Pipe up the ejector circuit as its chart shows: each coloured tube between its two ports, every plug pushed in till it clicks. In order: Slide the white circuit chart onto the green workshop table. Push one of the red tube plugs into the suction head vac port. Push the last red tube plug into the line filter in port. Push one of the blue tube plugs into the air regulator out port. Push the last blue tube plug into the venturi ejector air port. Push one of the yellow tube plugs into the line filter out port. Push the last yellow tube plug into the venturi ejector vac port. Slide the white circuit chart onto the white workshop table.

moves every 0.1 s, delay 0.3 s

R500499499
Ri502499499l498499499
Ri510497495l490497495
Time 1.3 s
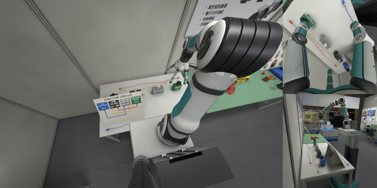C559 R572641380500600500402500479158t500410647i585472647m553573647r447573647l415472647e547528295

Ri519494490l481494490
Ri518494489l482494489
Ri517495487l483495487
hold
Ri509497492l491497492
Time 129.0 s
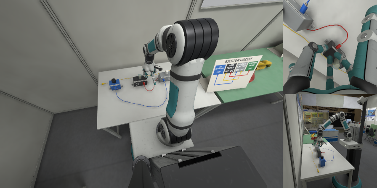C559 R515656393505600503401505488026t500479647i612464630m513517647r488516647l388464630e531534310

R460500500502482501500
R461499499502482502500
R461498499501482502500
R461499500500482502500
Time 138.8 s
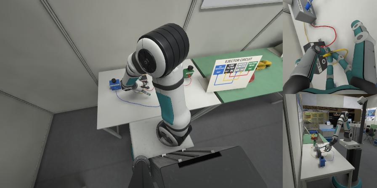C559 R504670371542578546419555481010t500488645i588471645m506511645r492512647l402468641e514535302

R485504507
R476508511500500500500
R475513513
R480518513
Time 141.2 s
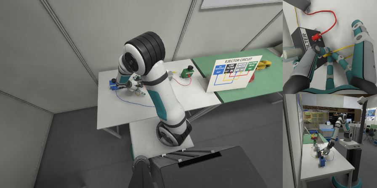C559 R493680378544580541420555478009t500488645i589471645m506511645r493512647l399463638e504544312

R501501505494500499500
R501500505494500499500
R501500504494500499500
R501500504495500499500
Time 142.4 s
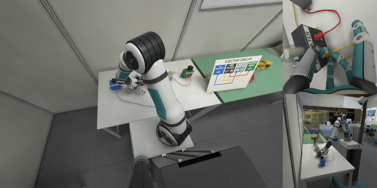C559 R493679382545583534420554473010t500488645i589471645m507510645r494512646l399464639e504545315

hold
hold
R501502501
R502502499499500500500t500529477m484479481r516475478l499503500
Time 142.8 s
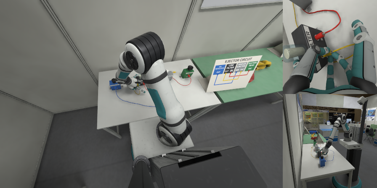C559 R493679382545583533421554473010t500488645i589471645m508510645r494512646l400464639e504545316

Rt500522484i506498497m488484487r512480485l497502498
Rt500507495i515495492m497495496r503493494l493501495
Rt500495501i522493485m503504501r496502500l489500492
Rt500494502m504505502r496503500
Rt500494502i509497492r496503501l491499493
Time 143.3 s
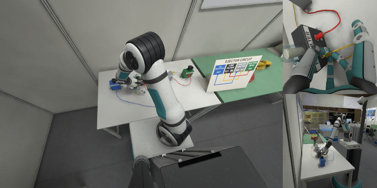C559 R493679381545583533420554473010t500488645i590471645m507510645r494512647l399464638e504545315

Rt500496501i506498494l496499496
R501499499501503501500t500499500i504499496r499500500l498499497
R501499499502505501500i504499496
R502500499t500501500
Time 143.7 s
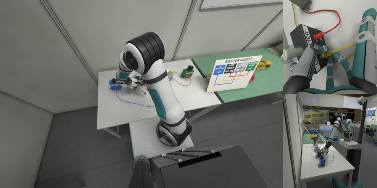C559 R493680381545583533421554472020t500482647i609465633m510514646r490515646l390464632e504545315

Rl499500500
Rl500500501
Rt500502500i503499497m499498500r501499500l500500501
Rt500506500m497496500r503496500
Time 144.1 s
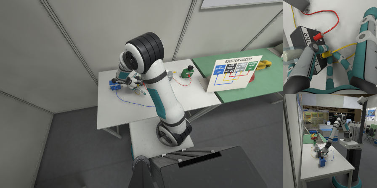C559 R494680381546583532419554477022t500481647i610465632m511515647r489515647l388464629e504546316

Rm497495500r503496500
Rt500506500m496495500r503496500
R501499499t500501499m496495499r500500499
Rt500502499m498498499r502498499
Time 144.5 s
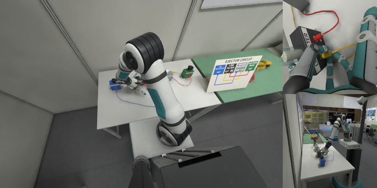C559 R494680381546583532419554477018t500484647i610465632m510514647r489514647l388464630e504546316

Rt500515491i501499499m493490492r508488492l500500499
Rt500527482i498500501m487482485r514480485l503501502
R501499500i495501504l506502505
R500499503i494502505r513481486l506502505
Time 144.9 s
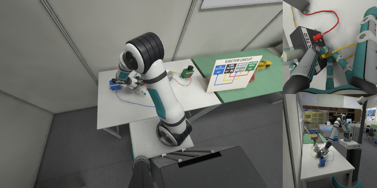C559 R494680381546583532419554477013t500485648i610465632m508510648r490513647l389464631e504546316

R500499505t500523484i494502505l505502504
R500499505t500526481i494502505m485481484r513478484l505502504
Rt500529478i494502504m483480481r514476481
Rt500531474i496501503m481478478r515474478l504501503
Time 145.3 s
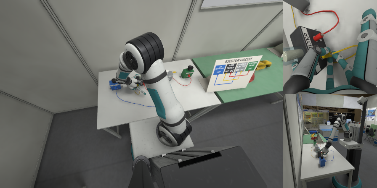C559 R494680381546583532419554477009t500489646i606465635m507509646r493512646l394466636e504546316

Rt500531475l504501503
Ri498501501
R499500504i500501500
R498500505
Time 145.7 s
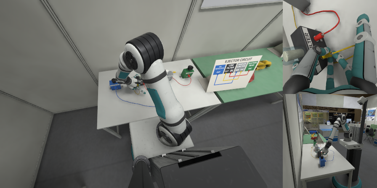C559 R494680382546583532419554477008t500489646i599467640m508508646r494512646l396466637e504546316

R498500506i498501501r514474478
R498500506
R498500507
R498500508i497501501m480478478r513473479
R499499508t500531475i497501501m482477479r516475479
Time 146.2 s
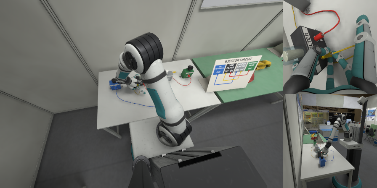C558 R493680382547582532419555477008t500489646i598469641m508508646r494512646l396466637e503546317

R499499507i497501502
R499498506500500501500i496501502
R498498506
R497498506
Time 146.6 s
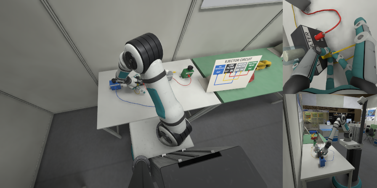C559 R493680383547583532419554477008t500489646i593470643m508508646r494512646l398466638e503547317

R497499507
Ri499500500m480478478r514475479
hold
hold
R498499504
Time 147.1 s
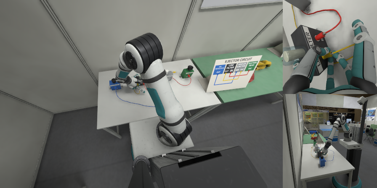C558 R493680384547583531419554477008t500489646i589471645m509508646r495512646l398466638e503547318

R499499501
R499499498
R500499496m482478479r516475479
R500498496
hold
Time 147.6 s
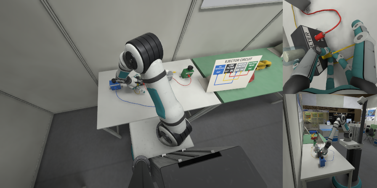C559 R493680383546583532419554477008t500489646i589471645m508508646r494512646l398466638e503547317

hold
R500499498
R500499499t500524482m487482485r514480484l501501501
Rt500509495m495494496r505493496l501500501
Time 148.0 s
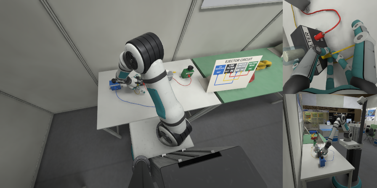C559 R493680382546583532419554477008t500489646i589471645m507508646r493512646l397466638e504546316

Rt500499500m500501500r499500500l500501500
Rl500501500
Rt500500499m500500499r500500499l500501500
Rm500500499r500500499
Rt500498499m501502499r498502499
Rt500494500i508497496m504507500r495505500l497500498
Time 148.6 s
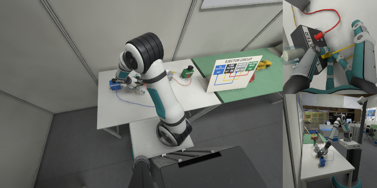C559 R493680382546583532419554477012t500486647i589471645m509510646r492513647l397465637e504546316

Rt500492500i513496492m504508500r495505500
Rt500495500i513496492m503505501r496503500l491498492
Ri513496491r497502501l491498492
Rr497501501l493498494
Ri507498495l496499496
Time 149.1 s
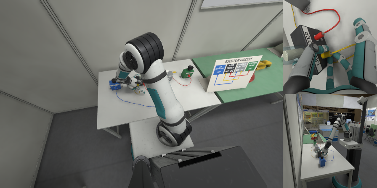C559 R493680382546583532419554477023t500481646i595469642m511515646r489517646l396465636e504546316

Ri505498496l497499497
Ri505498496r497500501
R501498500
R499493498r496500501
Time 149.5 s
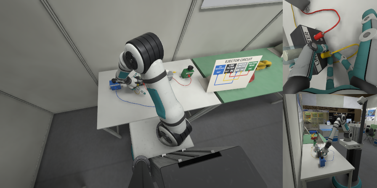C559 R493680382546583532419554477027t500479646i608465633m513517647r488518646l389464631e504546316

R497487496
R497481493
R498476490r501499500
R501469485r503499499
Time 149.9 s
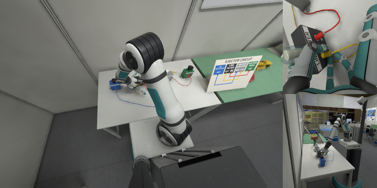C559 R493679382546583532419554477028t500479646i613463629m513517647r487518647l388463629e504545315

R504466478
R508477467
R510491460r501500500
R508498468
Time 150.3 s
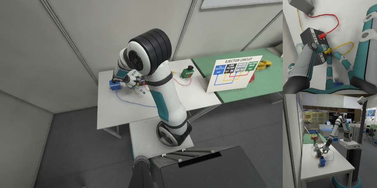C559 R492668378546583532419554477028t500479646i613463629m513517647r486518647l387463629e508539308

R505500481
R503500491
hold
hold
